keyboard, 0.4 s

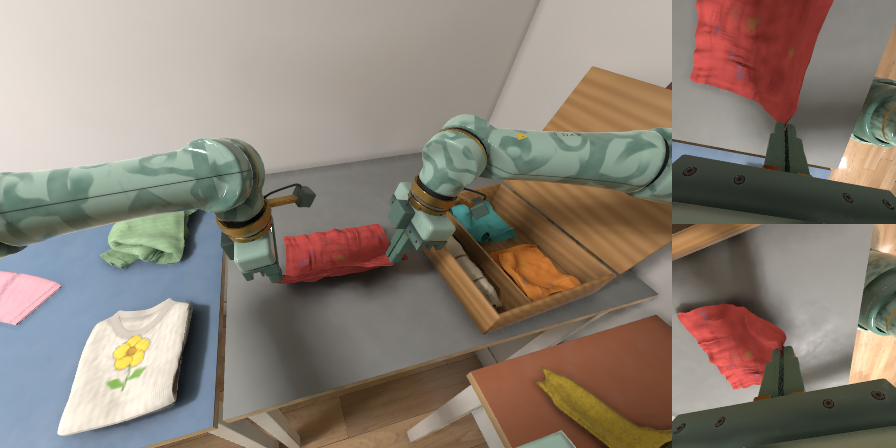R 108 386 300, -27 96 -7, 24 0 -97, 2. L -104 384 257, 11 99 2, 25 -1 -97, 2. Base. Head -14 46. Camera 504, 0 72 70, 100 0 0

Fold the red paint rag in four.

R> a4 f2 w36 i2 z2 L> a3 f2 w34 i2 z2
